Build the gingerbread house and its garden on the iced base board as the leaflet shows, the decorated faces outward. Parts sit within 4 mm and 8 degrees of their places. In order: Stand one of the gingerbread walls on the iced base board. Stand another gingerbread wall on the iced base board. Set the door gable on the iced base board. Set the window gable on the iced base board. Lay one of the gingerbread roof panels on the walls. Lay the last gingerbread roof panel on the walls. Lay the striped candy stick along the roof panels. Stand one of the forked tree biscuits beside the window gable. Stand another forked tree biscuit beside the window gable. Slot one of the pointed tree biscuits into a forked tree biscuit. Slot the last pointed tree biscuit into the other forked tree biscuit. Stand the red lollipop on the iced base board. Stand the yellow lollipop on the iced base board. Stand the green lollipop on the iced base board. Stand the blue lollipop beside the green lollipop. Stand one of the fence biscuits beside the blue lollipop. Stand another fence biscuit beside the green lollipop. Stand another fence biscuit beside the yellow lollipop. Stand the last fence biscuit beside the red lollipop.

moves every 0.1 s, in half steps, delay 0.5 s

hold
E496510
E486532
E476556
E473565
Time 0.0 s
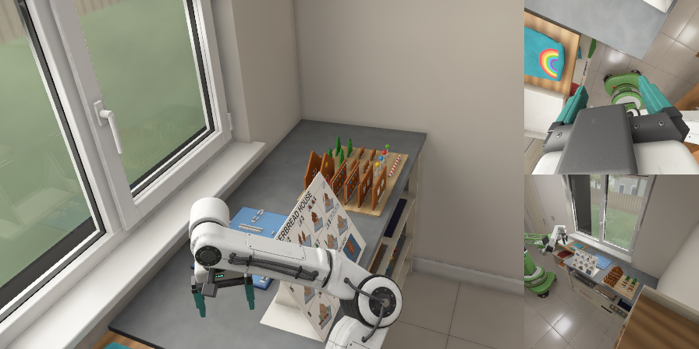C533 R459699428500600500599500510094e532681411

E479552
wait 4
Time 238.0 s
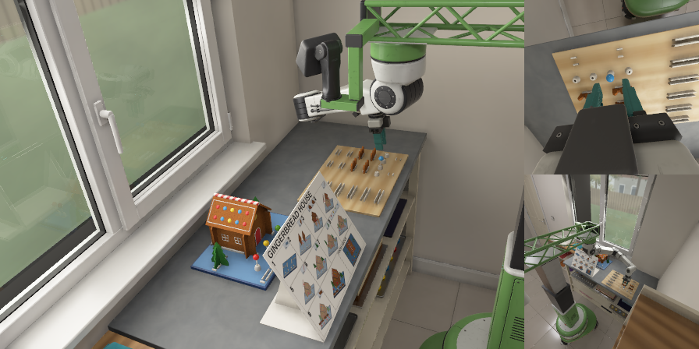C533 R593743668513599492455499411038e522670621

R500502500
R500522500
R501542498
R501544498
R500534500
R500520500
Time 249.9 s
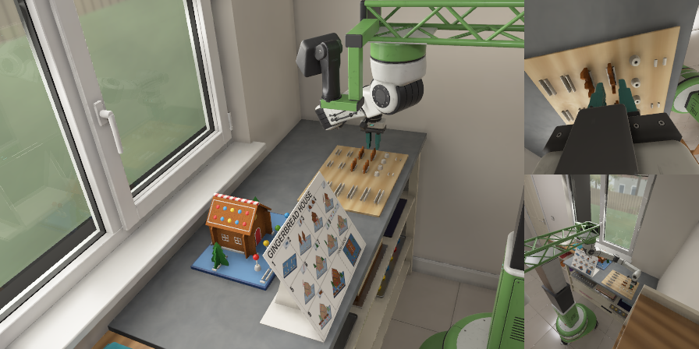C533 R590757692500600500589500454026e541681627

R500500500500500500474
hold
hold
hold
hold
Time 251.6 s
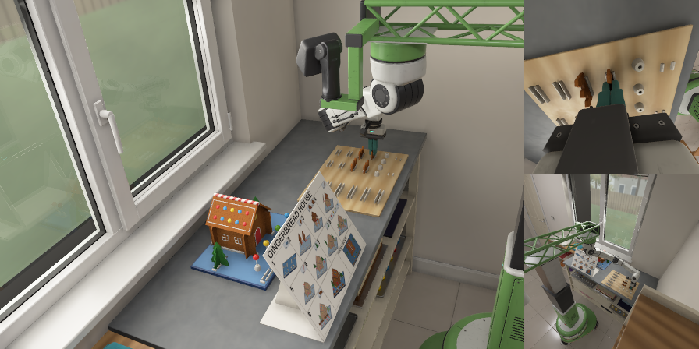C533 R590761692500600500589500454005e543683627

R432488410496500498500
R431498407e426510414
R430502406e430506409
R429502406498500499500e436504403
R429502406e442502399
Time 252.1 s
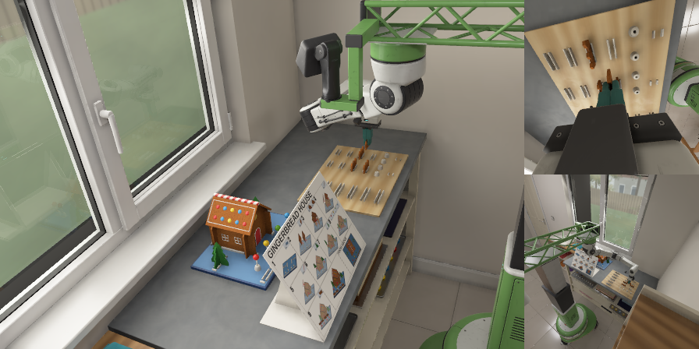C533 R580744680500600501589500454004e527679620

R429500406e448498395
R429500406496500498500e454494392
R429502406e460488388
R429502408e466482386
R429500408498500499500e472478382
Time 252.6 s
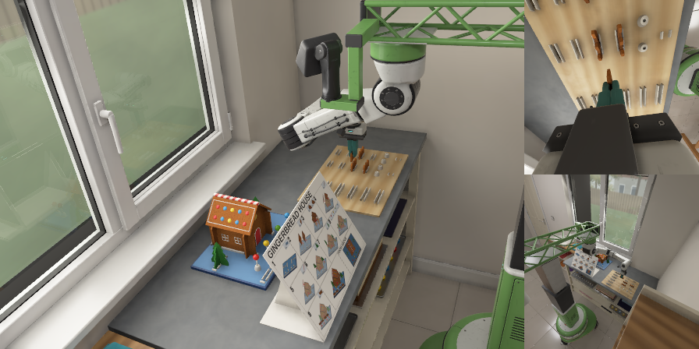C533 R562743656501600500589499454004e507681597

R431500407e480476380
R430500409e488470381
R430500409498500499500e494464382
R430500409
R430500409499500497500
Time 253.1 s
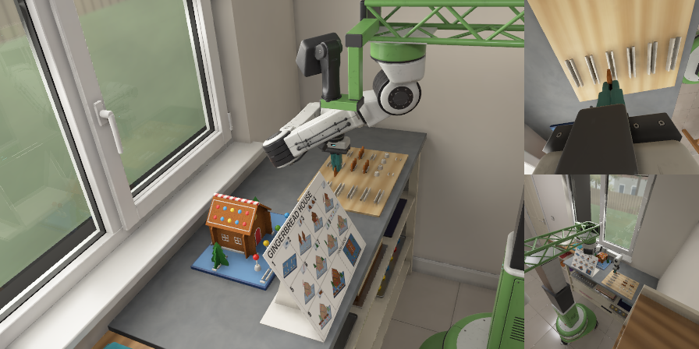C533 R542743631502600499589498454004e495679567

R430500409
R430502409498500499500
R434516415
R442536426
R457556446
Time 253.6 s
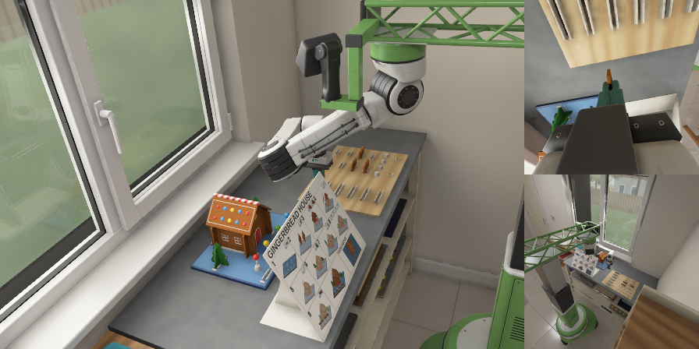C533 R522743604503600499589496454004e494669528

R474566466e517516484
R490558484
R495538496500500500500
R500518500
hold
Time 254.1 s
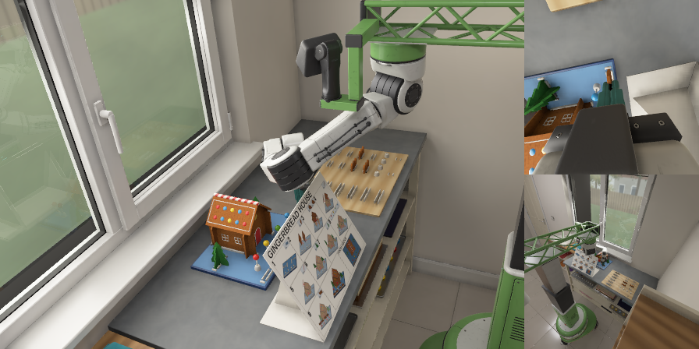C533 R506750584504600498589495454004e501664507

hold
hold
hold
R500502500
R500504500
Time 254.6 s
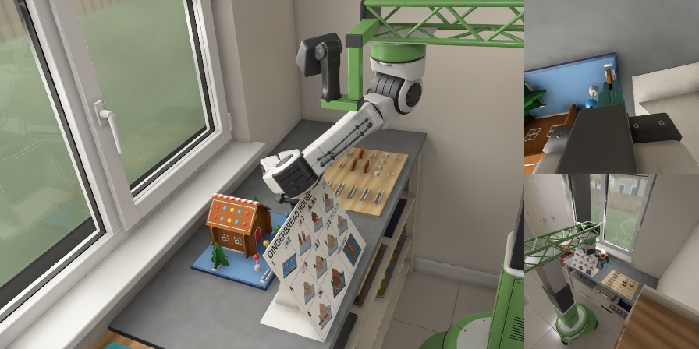C533 R504760582504600498589495454004e503667508

R502508501
R502508501
R500508500
R500508500
R500508500
R500508500
hold
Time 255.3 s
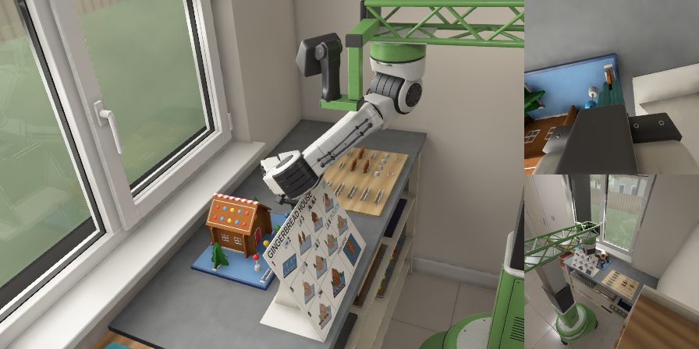C533 R504761582504600498589495454004e503668508

hold
hold
R500500500500500500512
hold
hold
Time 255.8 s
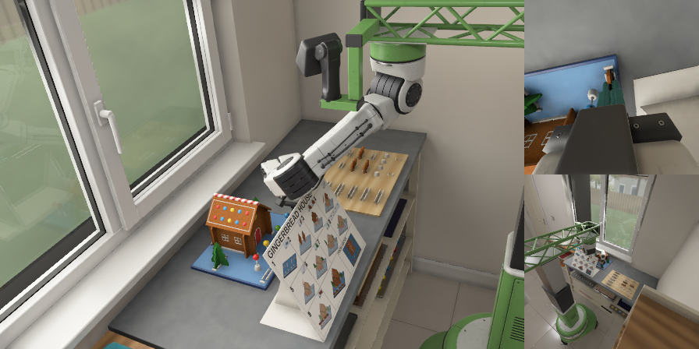C533 R504763582504600498589495454004e503669508

hold
hold
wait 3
R500472500
R502444501500500500510
R500426500
